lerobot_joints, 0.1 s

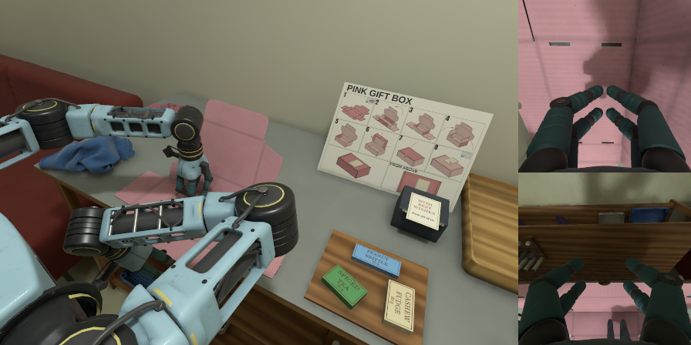R joints 89 13 -106 133 57 -93 34, 307 -3 10, 42 -1 -91, 1 100 0, 56, tips 19 -36 131, 19 36 131, -19 36 131, -19 -36 131. L joints 86 15 -87 77 85 -90 -118, 513 26 48, 0 0 -100, 100 0 0, 3, tips 19 10 131, 19 -9 131, -19 -10 131, -19 10 131. Torso joints 601. Base. Camera 63 -389 614, 70 34 -63, 48 -88 5
{"right_j1.pos": 88.5, "right_j2.pos": 12.7, "right_j3.pos": -106.0, "right_j4.pos": 132.9, "right_j5.pos": 56.6, "right_j6.pos": -93.1, "right_j7.pos": 33.5, "right_grip.pos": 50, "right_thumb_x.pos": 18.6, "right_thumb_y.pos": -36.0, "right_thumb_z.pos": 131.3, "right_index_x.pos": 18.6, "right_index_y.pos": 35.8, "right_index_z.pos": 131.0, "right_middle_x.pos": -18.6, "right_middle_y.pos": 35.6, "right_middle_z.pos": 131.0, "right_ring_x.pos": -18.6, "right_ring_y.pos": -36.2, "right_ring_z.pos": 130.9, "left_j1.pos": 85.6, "left_j2.pos": 15.2, "left_j3.pos": -87.3, "left_j4.pos": 77.2, "left_j5.pos": 85.2, "left_j6.pos": -90.4, "left_j7.pos": -118.4, "left_grip.pos": 3, "left_thumb_x.pos": 18.6, "left_thumb_y.pos": 10.0, "left_thumb_z.pos": 130.8, "left_index_x.pos": 18.6, "left_index_y.pos": -9.4, "left_index_z.pos": 130.8, "left_middle_x.pos": -18.6, "left_middle_y.pos": -10.1, "left_middle_z.pos": 131.4, "left_ring_x.pos": -18.6, "left_ring_y.pos": 9.7, "left_ring_z.pos": 131.0, "t1.pos": 600.5, "forward.pos": 0.0, "left.pos": 0.0, "turn_left.pos": 0.0}

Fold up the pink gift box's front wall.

{"right_j1.pos": 88.5, "right_j2.pos": 12.7, "right_j3.pos": -106.0, "right_j4.pos": 132.9, "right_j5.pos": 56.5, "right_j6.pos": -93.0, "right_j7.pos": 33.5, "right_grip.pos": 50, "right_thumb_x.pos": 18.6, "right_thumb_y.pos": -36.0, "right_thumb_z.pos": 131.3, "right_index_x.pos": 18.6, "right_index_y.pos": 36.2, "right_index_z.pos": 131.0, "right_middle_x.pos": -18.6, "right_middle_y.pos": 35.8, "right_middle_z.pos": 131.2, "right_ring_x.pos": -18.6, "right_ring_y.pos": -35.4, "right_ring_z.pos": 131.3, "left_j1.pos": 85.5, "left_j2.pos": 15.5, "left_j3.pos": -87.3, "left_j4.pos": 77.6, "left_j5.pos": 85.1, "left_j6.pos": -90.3, "left_j7.pos": -118.3, "left_grip.pos": 3, "left_thumb_x.pos": 18.6, "left_thumb_y.pos": 9.7, "left_thumb_z.pos": 130.3, "left_index_x.pos": 18.6, "left_index_y.pos": -9.8, "left_index_z.pos": 130.9, "left_middle_x.pos": -18.6, "left_middle_y.pos": -10.4, "left_middle_z.pos": 130.6, "left_ring_x.pos": -18.6, "left_ring_y.pos": 9.7, "left_ring_z.pos": 130.5, "t1.pos": 600.5, "forward.pos": 0.0, "left.pos": 0.0, "turn_left.pos": 0.0}
